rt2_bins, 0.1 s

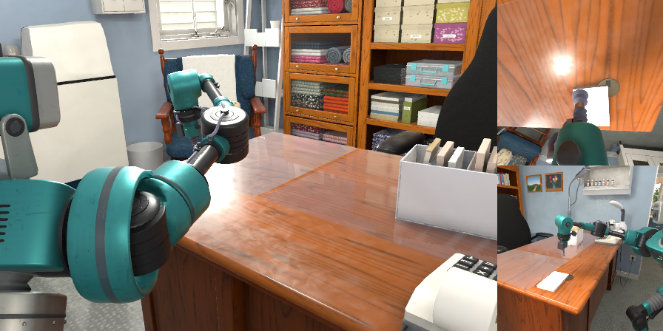R 619 -202 97, 4 -13 -99, -81 57 -11, 40. Camera -430 -375 427, 94 4 -33, 3 -100 -4

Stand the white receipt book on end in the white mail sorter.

0 129 144 119 136 131 124 0
